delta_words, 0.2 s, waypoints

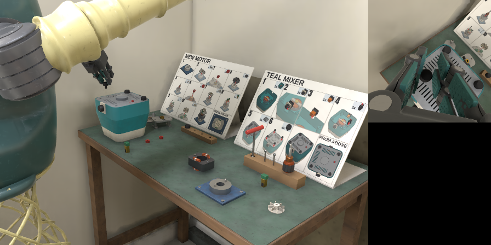R -297 347 1418, 18 72 67, 97 -1 -25, 21. Camera 1383, 0 35 94, 100 0 0

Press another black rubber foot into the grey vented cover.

R left 21 down 20 tipaway 0 close 9
